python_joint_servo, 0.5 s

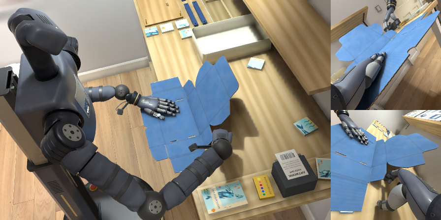R joints 43 32 -51 78 86 -57 -51, 568 -106 811, 3 16 -99, 30 94 16, 60, tips 15 9 125, 24 84 125, 6 84 125, -10 40 66, -21 39 60. L joints -31 14 0 115 52 -31 -48, 374 179 728, 37 -19 -91, -80 44 -41, 29, tips 55 -104 74, 27 -143 97, 4 -154 102, -18 -145 98, -40 -123 85. Torso joints 702. Base. Camera 350 -924 2030, 3 66 -75, 97 -19 -13
right.servo_j([0.755, 0.567, -0.893, 1.357, 1.504, -1.001, -0.889])
right.gripper.move(0.060)
right.move_thumb(0.015, 0.009, 0.125)
right.move_index(0.024, 0.084, 0.125)
right.move_middle(0.006, 0.084, 0.125)
right.move_ring(-0.010, 0.040, 0.066)
right.move_little(-0.021, 0.039, 0.060)
left.servo_j([-0.537, 0.238, -0.003, 2.008, 0.913, -0.537, -0.839])
left.gripper.move(0.029)
left.move_thumb(0.055, -0.104, 0.074)
left.move_index(0.027, -0.143, 0.097)
left.move_middle(0.004, -0.154, 0.102)
left.move_ring(-0.018, -0.145, 0.098)
left.move_little(-0.040, -0.123, 0.085)
torso.move(0.702)
base.move(0.000, 0.000, 0.000)

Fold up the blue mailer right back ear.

right.servo_j([0.638, 0.681, -0.890, 1.601, 1.441, -0.908, -0.925])
right.move_middle(0.006, 0.083, 0.125)
left.servo_j([-0.524, 0.214, 0.010, 1.996, 0.849, -0.599, -0.797])
left.gripper.move(0.015)
left.move_index(0.026, -0.137, 0.104)
left.move_middle(0.004, -0.141, 0.114)
left.move_ring(-0.018, -0.141, 0.103)
